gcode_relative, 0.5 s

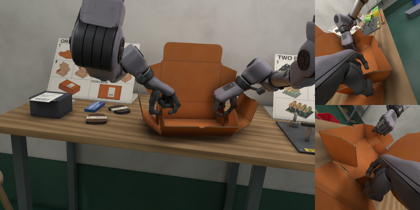R 387 -124 36, 22 2 -98, -9 100 0, 0, tips 14 36 108, 21 49 110, 5 46 61, -12 43 56, -28 41 51. L 273 109 70, 1 -6 -100, -27 96 -6, 14, tips 15 -26 109, 23 -67 110, 5 -44 74, -11 -40 66, -27 -38 59. Base. Camera -601 171 371, 96 -4 -29, -3 -100 6

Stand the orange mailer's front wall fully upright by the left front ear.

T1 G91 G1 X0.0 Y0.0 Z0.0 A0.0 B0.0 C0.0 S0.2
T2 G91 G1 X0.0 Y0.0 Z0.0 A0.0 B0.0 C0.0 S10.1
T2 M100 (thumb) -0.1 1.1 -0.2
T2 M100 (index) 0.1 6.3 -0.3
T2 M100 (middle) 0.0 0.2 1.2
T2 M100 (ring) 0.1 -1.1 -0.5
T2 M100 (little) 0.0 1.0 1.4
